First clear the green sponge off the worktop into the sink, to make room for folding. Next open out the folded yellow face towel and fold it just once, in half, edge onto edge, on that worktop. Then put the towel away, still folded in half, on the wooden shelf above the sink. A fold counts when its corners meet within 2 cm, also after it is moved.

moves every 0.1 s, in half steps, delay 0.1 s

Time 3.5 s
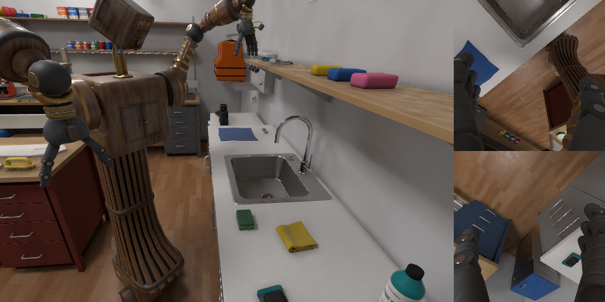C525 R402573378500600500562500578126t500425645i523574647m500574647r477574647e330481412 L522505566500600500437500422126t500576645i523426647m500426647r477426647e454483602

hold
Li500498499r500498499
Li500490495r500490495
Li500486493r500486493
Li500481489r500481489
Li500485491r500485491
Li500488492r500488492
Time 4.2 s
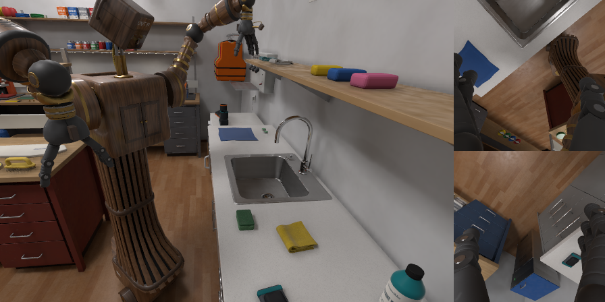C525 R402573378500600500562500578126t500425645i523574647m500574647r477574647e330481412 L522505566500600500437500422126t500576645i523412640m500426647r477412640e454483602

Li500491493r500491493
hold
hold
Ri500503499r500503499
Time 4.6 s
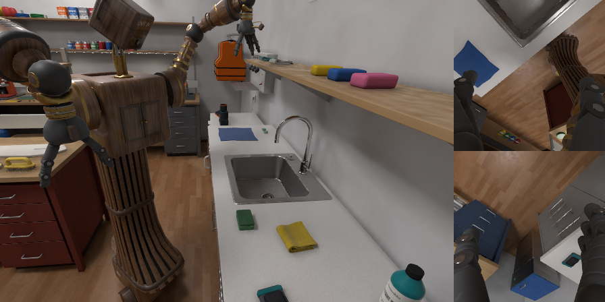C525 R402573378500600500562500578126t500425645i523574647m500574647r477574647e330481412 L522505566500600500437500422126t500576645i523398630m500426647r477398630e454483602

Ri500511495r500511495
Ri500520489r500520489
Ri500519489r500519489
Ri500516489r500516489
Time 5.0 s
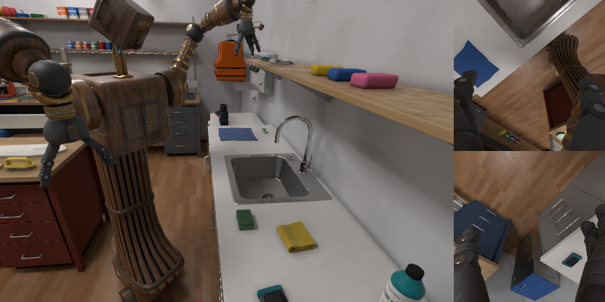C525 R402573378500600500562500578126t500425645i523588640m500574647r477588640e330481412 L522505566500600500437500422126t500576645i523398629m500426647r477398629e454483602

Ri500511491r500511491
Ri500507494r500507494
hold
Rt500501500m500499500 Lt500499500m500501500
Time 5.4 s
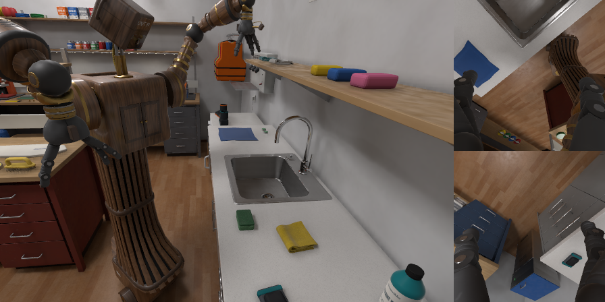C525 R402573378500600500562500578126t500424645i523601630m500574647r477601630e330481412 L522505566500600500437500422126t500576645i523398629m500426647r477398629e454483602

R509508501504496492500t500509500m500491500 L502510487496494501500t500491500m500509500
R524524503509490482500t500512500m500488500 L506524468491488505500t500488500m500512500
R542542507515484470500t500511500m500489500 L510544442487478511500t500489500m500511500
R562554509521478455500t500509499m500490499 L512564416480466515500t500492499m500511499
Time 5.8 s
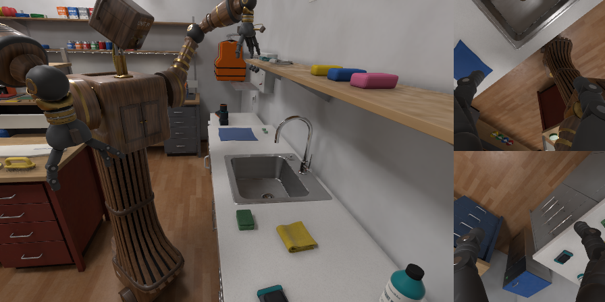C525 R407578380513599507556487582109t500435645i523602629m500562647r477602629e328486406 L523511559496600494445493417109t500565646i523398629m500438647r477398629e456484602

R571554506522480444500t500507499m500489499 L508574403475460521500t500493500m500511500
R571546506518484441500t500506500m500489500 L503576400475458527500t500494500m500504500
R567536505515492438500t500507500m500488500 L496574404475456532500t500493499m500505500
R564526502513500437500t500507500m500488500 L491572410476456535500t500493499
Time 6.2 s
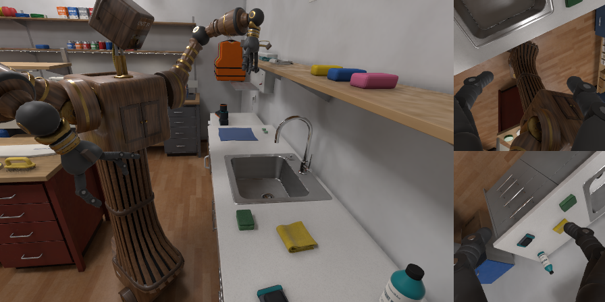C525 R422588381546586523535458584091t500442645i523602629m500550647r477602629e322500395 L524525539484596476473473408094t500558646i523398629m500446647r477398629e462486601

R559516493508510436500t500508500m500488500 L485566417477456537500t500501500i500501501m500508500r500501501
R553508480506518437500t500509500m500488500 L484560421477456539500t500491501i500505504m500522499r500505504
R540504468504526444500t500509500m500488500 L484554427480458540500t500498500i500499500m500499500r500499500
R527504460503534453500t500509500m500488500 L485546435482462542500t500497499m500494500
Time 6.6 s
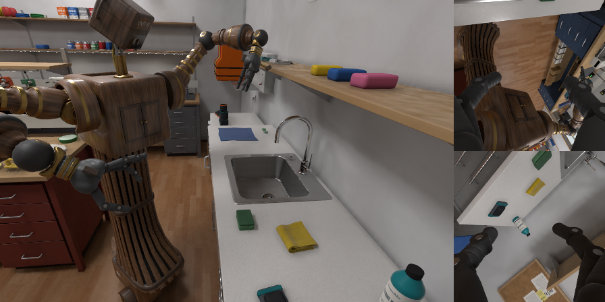C525 R436590377585549519518439577064t500452645i523602629m500534647r477602629e308532385 L520541518468581451520455413073t500551646i523400631m500460647r477400631e473494602

R518504460504532461500t500509500m500490500 L487536447485468537500t500500499
R510502472503524476500t500509500m500495500e473590509 L489522468489480525500
R504502480503516489500t500511500m500496500e484560508 L494510483494488515500
R501502485503514491500t500512500m500498500e495532504 L496508489495490510500m500499500
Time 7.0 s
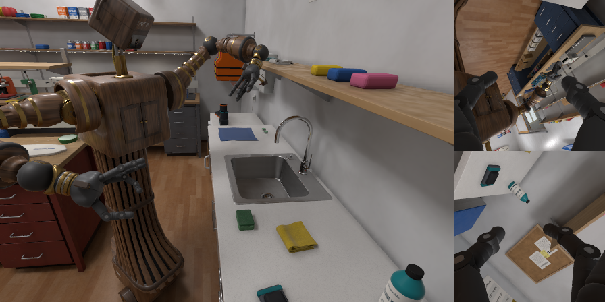C525 R439591370595531503519433572045t500462645i523602629m500525647r477602629e302554387 L518546509462569439544455422083t500551645i523398629m500451647r477398629e477499603

R501504485501514491500t500512500e497512503 L496510489495490510500
R501504483501514491500t500504499m500493498e498508501 L497510486496490512500
R499504484502514493500t500503499m500499500 L496510487496492512500
R499504484502514493500t500504499m500496499 L496508487496492512500
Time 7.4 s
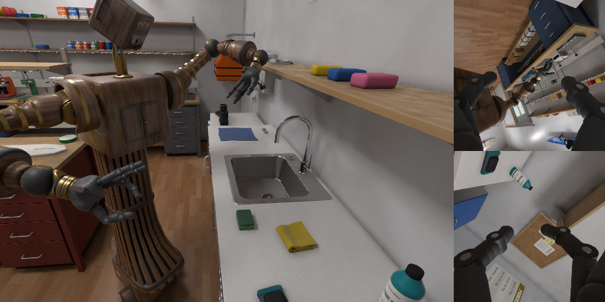C525 R439591366597525495522431569032t500470645i523602629m500521646r477602629e301556387 L517548507461564434552457427083t500551645i523398629m500450647r477398629e479501604

R497506484504514492500t500511497i500497503m500488496r500497503 L496508487497490511500
R494508481504516494500t500501500i500501500m500502500r500501500 L497508484496490514500
R493508479504516494500t500501501m500506502e494522508 L497506484494490515500
R493508479506518494500e492536509 L496510487496490514500
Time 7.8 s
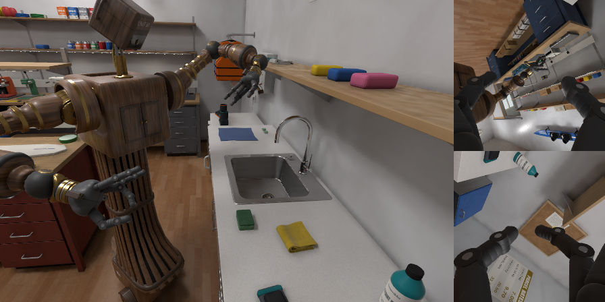C525 R438593361596520483526428564026t500475644i523602629m500519645r477602629e300561388 L517550503460557429563461433083t500551645i523398629m500450647r477398629e481505605

R493510479507518496500e494550513 L496510487497490516500
R494512481507518496500e495562516 L497508486497488516500
R496512480507518496500m500501500e496568520 L497508486496488514500
R497516478509520497500i500502498 L496510482493488517500
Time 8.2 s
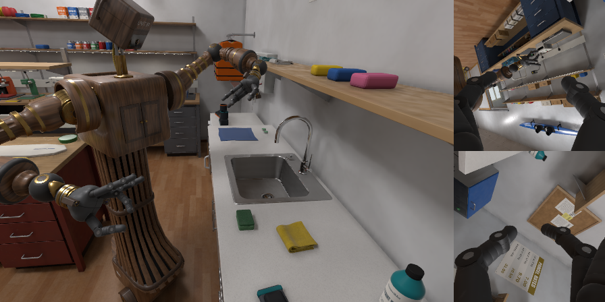C525 R437596356594518470532423555030t500475645i523601631m500523647r477601631e299574392 L516552500460551424573467440083t500551645i523398629m500450647r477398629e483508607

R499524477515522499500r500502498 L496512480493484523500
R501530477517522501500 L497514480492482528500
R503528478518522503500 L499514479492482528500
R516528478522520503500 L499516477492480532500
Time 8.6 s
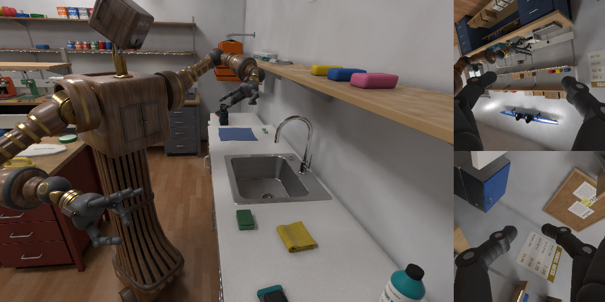C525 R437601351589522459539418541030t500475645i523601631m500523647r477601631e301590396 L515555495461540417584478450083t500551645i523398629m500450647r477398629e485513609

R532530481527516504500 L498518475491476537500
R547526482527510506500 L503518476490476539500
R566514482526504508500 L506518479490476541500
R582506481524498509500 L506520481490476541500
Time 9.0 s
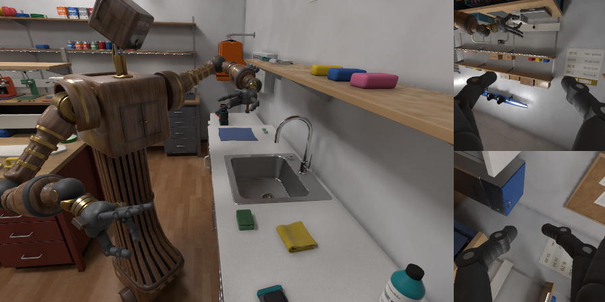C525 R445607347583533456546413520030t500475645i523601631m500523647r477601631e318613403 L515558490467523408594500466083t500551645i523398629m500450647r477398629e487523612

R596502479523494513500 L508522480489474542500
R604498478521492518500 L509524482487474544500
R609496480519490525500 L512524485488474546500
R609498487517488532500 L515526487488472546500e491612524
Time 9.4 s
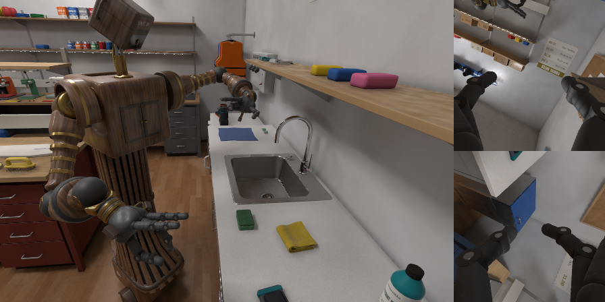C525 R467608342580550467555417509030t500475645i523601631m500523647r477601631e355623405 L518563485481506402594531484083t500551645i523398629m500450647r477398629e489538616

R602498496515488537500 L513528489488472546500e492594513
R578498508511490540500 L513526494489476542500e496542506
R559498514509490539500 L509526497491478537500e495538504
R547500520508490544500 L509528495492478539500e484582508
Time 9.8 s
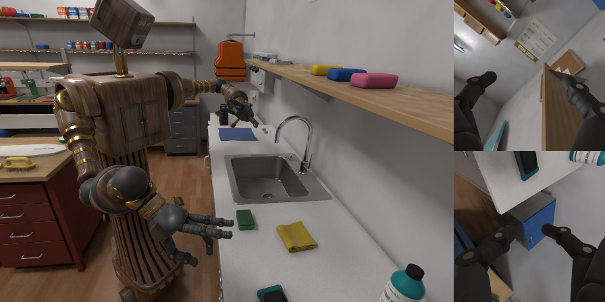C525 R487609343565574480576435507030t500475645i523601631m500523647r477601631e391610405 L522569483501494400580560497083t500551645i523398629m500450647r477398629e488555619

R538496532509490552500 L513536494490474546500
R525492544507490559500 L519544494489470548500
R509486547503490560500 L519550494489470550500
R496484544502492556500 L516550492491472549500
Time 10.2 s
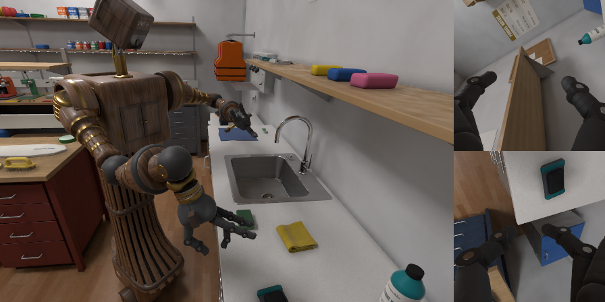C525 R494608351531594489595470511030t500475645i523601631m500523647r477601631e413590407 L526577482525491404554584506083t500551645i523398629m500450647r477398629e481580619

R486482534502494544500 L513552487493472549500
R484484522499496530500 L511554482495474548500
R489492510499498515500 L508554474497478547500
L509554470499480547500
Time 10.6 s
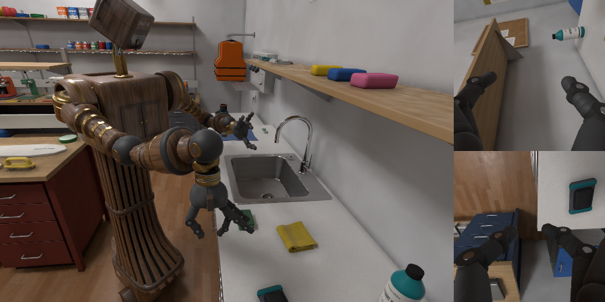C525 R491605358503599490599499515030t500475645i523601631m500523647r477601631e423574411 L529590479546499411518598508083t500551645i523398629m500450647r477398629e469610608

R500500500501500502500 L507554464499482547500
L504556454501486548500
L501554447502488552500
L496552438503490554500
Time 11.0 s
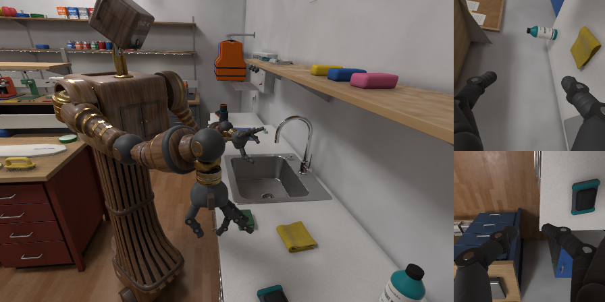C525 R491605358501599490599500516030t500475645i523601631m500523647r477601631e423573411 L531604469554520418475597507083t500551645i523398629m500450647r477398629e455636575

R500500500 L492550433506494555500
L489544434507496552500
L489536441508496550500
L486530446508496548500
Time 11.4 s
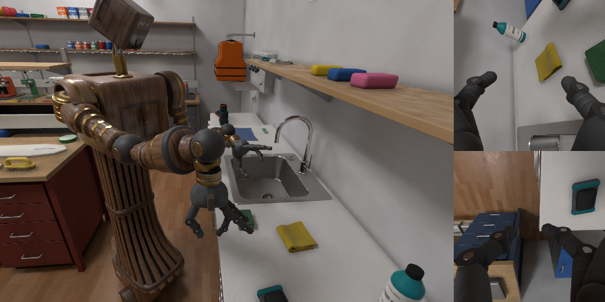C525 R491605358501600490599500515030t500475645i523601631m500523647r477601631e423573411 L529614456546541421442581508083t500551645i523398629m500450647r477398629e451639553

L484524451508496544500
L484520457509494541500
L485516461511494540500
L487516466513492540500
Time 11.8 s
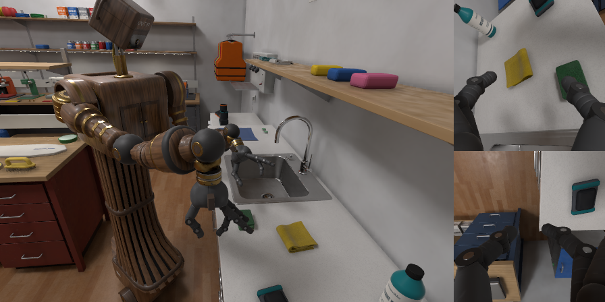C525 R491605358501599490599500515030t500475645i523601631m500523647r477601631e423573411 L525620444530561427416554510083t500551645i523398629m500450647r477398629e453635529

L488514470513490538500
L490510476514488535500
L490508482515486533500
L492506488517484532500
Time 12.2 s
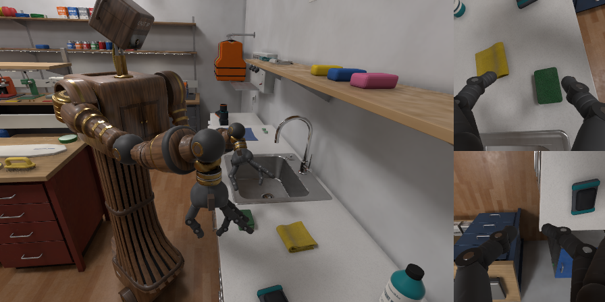C525 R491605358501600490599500515030t500475645i523601631m500523647r477601631e423573411 L523623439519574435405530507083t500551645i523398629m500450647r477398629e456631520

L493506492517482532500
L496504495518482528500
L499502498516482524500
L501500502513486519500
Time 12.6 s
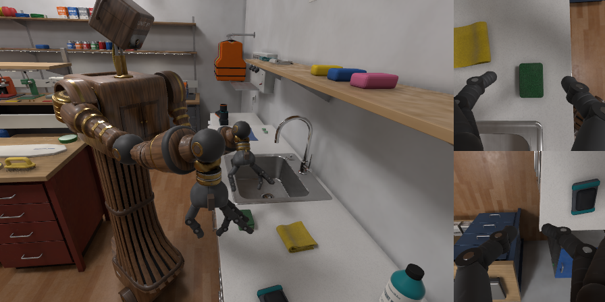C525 R491605358501600490599500515030t500475645i523601631m500523647r477601631e423573411 L521625437509584447400507496083t500551645i523398629m500450647r477398629e461625512

L499498503508490512500
hold
hold
hold
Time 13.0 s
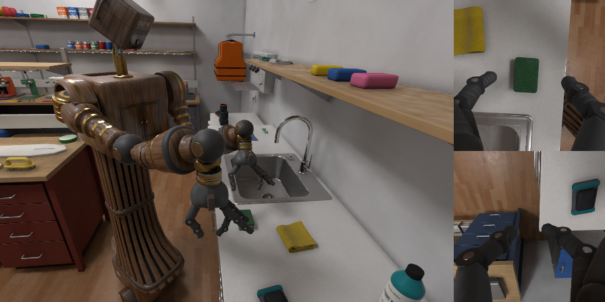C525 R491605358501600490599500515030t500475645i523601631m500523647r477601631e423573411 L521625438505588452401500489083t500551645i523398629m500450647r477398629e463622510

hold
L500524500506500500500
L502548499511500503500
L501570497515500501500
L503582497517498501500
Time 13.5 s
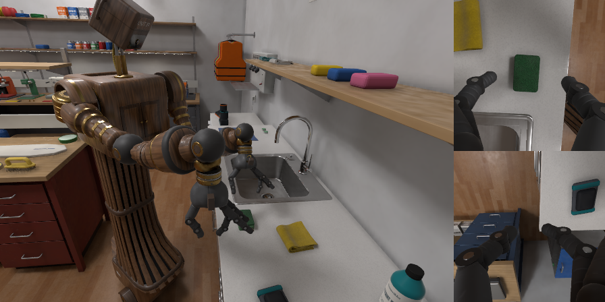C525 R491605358501600490599500515030t500475645i523601631m500523647r477601631e423573411 L521630438504590456401500490083t500551645i523398629m500450647r477398629e462622509

L504582499520498502500
L502574499522500501500
L501558497522500501500
L501544497522500501500
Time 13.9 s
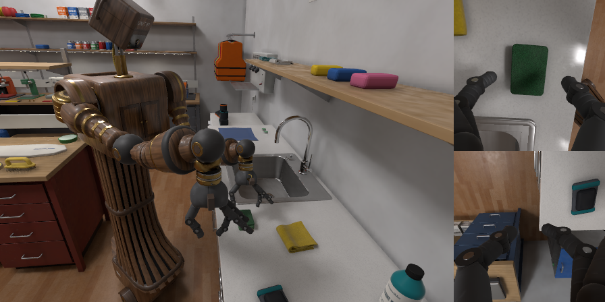C525 R491605358501600490599500515030t500475645i523601631m500523647r477601631e423573411 L522648437503595470401500489083t500551645i523398629m500450647r477398629e460623508

L499540498520500502500
L497542499518500503500
L499538498515500501500
L500534500511500501500
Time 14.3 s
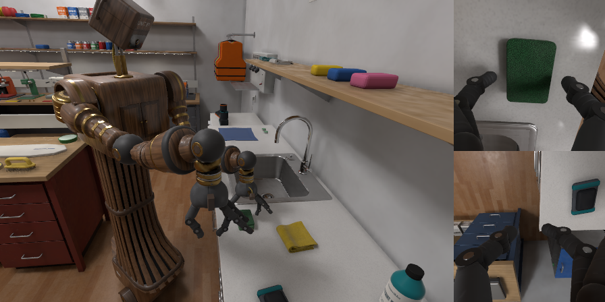C525 R491605358501600490599500515030t500475645i523601631m500523647r477601631e423573411 L522658437501599485401500489083t500551645i523398629m500450647r477398629e461619504

L500520500
hold
hold
hold
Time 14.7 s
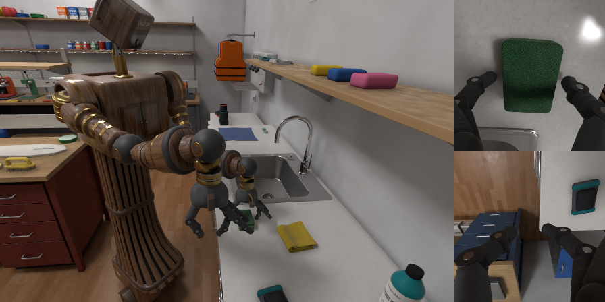C525 R491605358501600490599500515030t500475645i523601631m500523647r477601631e423573411 L522663437501599490401500489083t500551645i523398629m500450647r477398629e461618502

hold
Lt500496500m500504500
Lt500488500m500512500
Lm500512500
Lt500491500m500512500
Lt500495500m500511500
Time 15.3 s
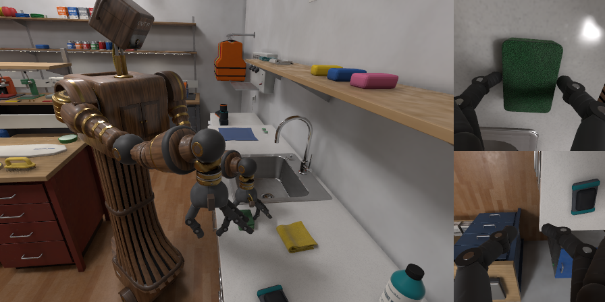C525 R491605358501600490599500515030t500475645i523601631m500523647r477601631e423573411 L522663437501599490401500489063t500542645i523398629m500461647r477398629e461618502

Lt500491500m500505500
Lt500496500m500505500
Lt500495500m500505500
Lt500495500
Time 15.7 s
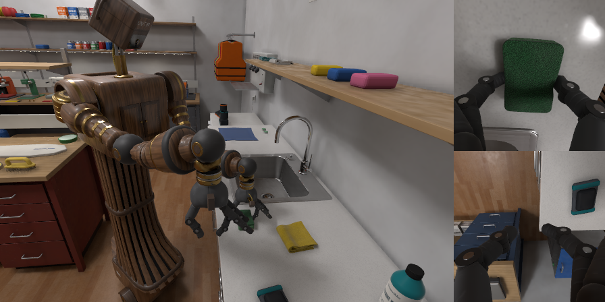C525 R491605358501600490599500515030t500475645i523601631m500523647r477601631e423573411 L522663437501599490401500489054t500538645i523398629m500466647r477398629e461618502

hold
Lt500495500
Lt500499499m500503499
Lt500495499i500502502m500508498r500502502
Lt500492499i500505504m500514497r500505504
Lt500490498i500506505m500515496r500506505
Lt500490498i500506505m500514497r500506505
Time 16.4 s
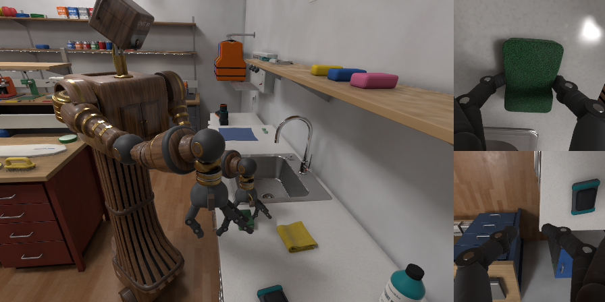C525 R491605358501600490599500515030t500475645i523601631m500523647r477601631e423573411 L522663437501599490401500489049t500536645i523399631m500469646r477399631e461618502

L501496502t500490498i500506505m500513497r500506505
L501478502i500507505m500511498r500507505
L501454502496500499500t500494499i500507504m500508499r500507504
L499434504491500499500t500495500i500507504m500505500r500507504
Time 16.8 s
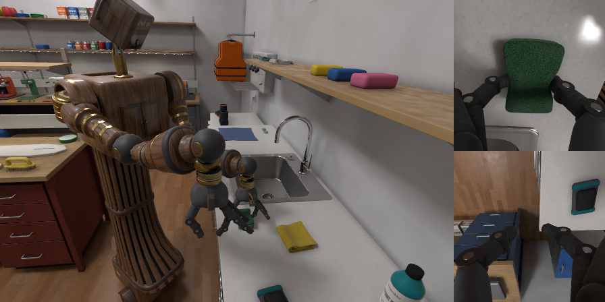C525 R491605358501600490599500515030t500475645i523601631m500523647r477601631e423573411 L522661437501599490401500489039t500531644i523407637m500475645r477407637e461618502

L503424514491500499500t500497500i500506504m500504500r500506504
L512430536491500499500i500501501m500503499r500501501
L525444561489500499500t500497500i500497498m500503499r500497498
L535470587489500499500t500498500i500494496r500494496
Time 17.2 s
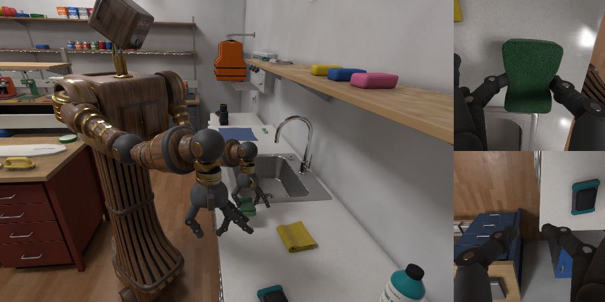C525 R491605357501600490599500515030t500475645i523601631m500523647r477601631e423573411 L524646441502598483401500489042t500532645i523414641m500472647r477414641e463619505

L541490604492500501500i500493495r500493495
L544500612494500500500i500493495m500504499r500493495
L544502612494500500500i500494496r500494496
L543502610i500495497r500495497
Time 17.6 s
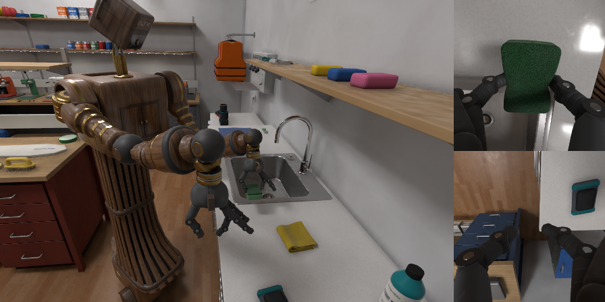C525 R491605358501600490599500515030t500475645i523601631m500523647r477601631e423573411 L532642462503597476401500489045t500533645i523407636m500470647r477407636e471625524

L542500608i500497498r500497498
L542500608503500501500t500496499i500500499m500507499r500500499
L543502610504500501500t500495499m500508499
L545508609506500500500
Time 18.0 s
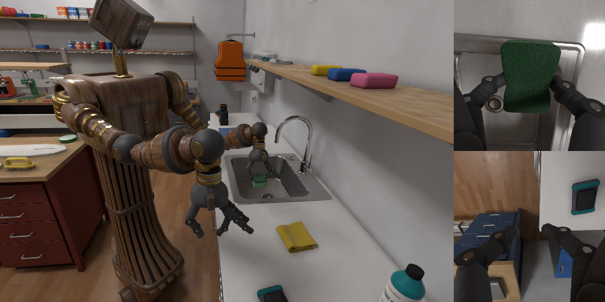C525 R491605358501600490599500515030t500475645i523601631m500523647r477601631e423573411 L542642487503597475401500489046t500533645i523403634m500469647r477403634e480624549

L543518604506500500500i500498498r500498498
L535544587507500502500t500496499m500506499
L529570568507498502500t500497499i500495496m500505499r500495496
L520588542506500500500
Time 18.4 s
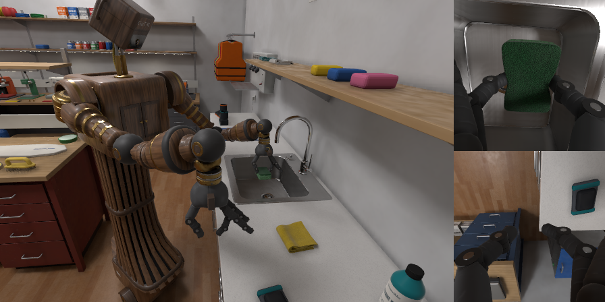C525 R491605358501600490599500515030t500475645i523601631m500523647r477601631e423573411 L551648509502598479401500489045t500533645i523407637m500470647r477407637e485619569

L513598519506500498500t500497500i500494495m500504499r500494495
L508604506506500500500i500495496r500495496
L506604504506500500500m500506499
L506602504506500498500t500495499m500508499
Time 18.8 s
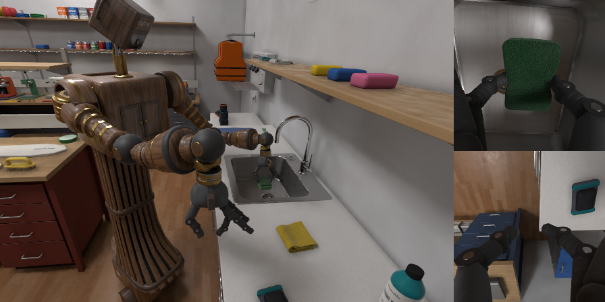C525 R491605358501600490599500515030t500475645i523601631m500523647r477601631e423573411 L555669516501599484401499489046t500534645i523404635m500469647r477404635e481622569

L504602505506500498500i500500499r500500499
L504590505i500501501r500501501
L503574503504500499500m500506499
L503556501t500496500i500498498m500505499r500498498
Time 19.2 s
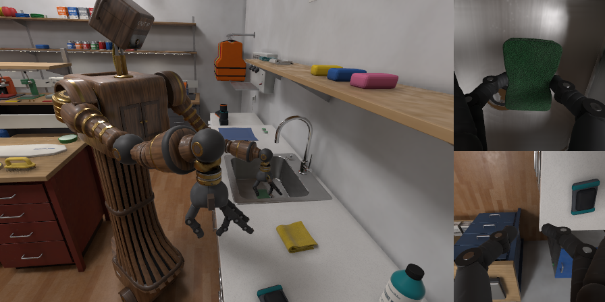C525 R491605358501600490599500515030t500475645i523601631m500523647r477601631e423573411 L556692517501599487401500489045t500533645i523404635m500471647r477404635e478626562

L502542499502500499500t500497500m500504499
L500536500502500499500i500497498r500497498
L500530500502500499500
L500518500i500495496r500495496
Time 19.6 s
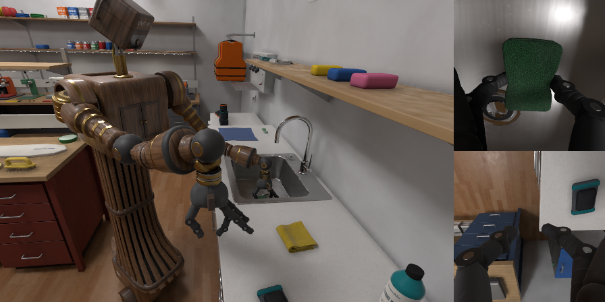C525 R491605358501600490599500515030t500475645i523601631m500523647r477601631e423573411 L556704517501599489401500489046t500534645i523403634m500469647r477403634e479625556

Lt500497499
hold
hold
Lt500495499m500507499
Lt500494499i500502501m500508498r500502501
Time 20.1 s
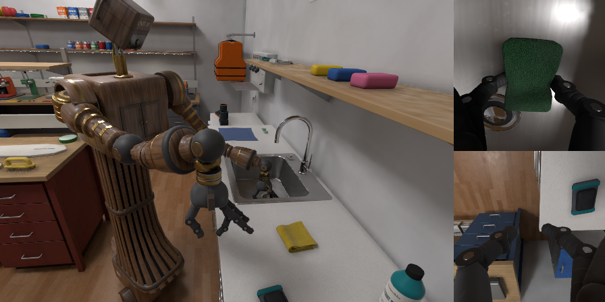C525 R491605358501600490599500515030t500475645i523601631m500523647r477601631e423573411 L556705517501599490401500489047t500534645i523399631m500469647r477399631e479625556

Lt500496499i500501501m500507498r500501501
Lt500502500i500499499m500499500r500499499
L498498501t500509500i500497497m500490500r500497497
Lt500510500i500498498m500488500r500498498
Lt500509499i500496496m500490499r500496496
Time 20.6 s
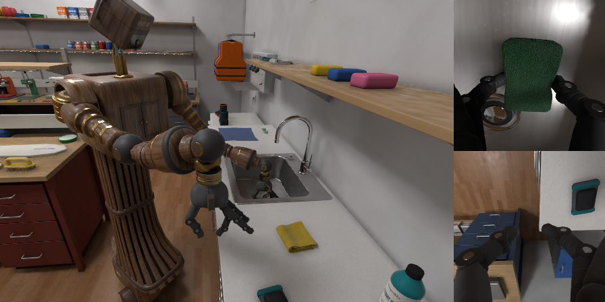C525 R491605358501600490599500515030t500475645i523601631m500523647r477601631e423573411 L556705517501599490401500489054t500537645i523400632m500465647r477400632e479625556

Lt500506500i500497498r500497498
Lt500503500m500498500
Lt500501500i500497497r500497497
L500486500i500498498r500498498
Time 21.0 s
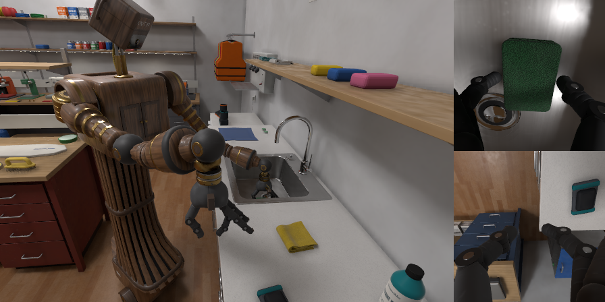C525 R491605358501600490599500515030t500475645i523601631m500523647r477601631e423573411 L556705517501599490401500489071t500545645i523399631m500456646r477399631e479626556

L500464500
L498436501498500501500
L498408501496500499500
L501392502496500499500
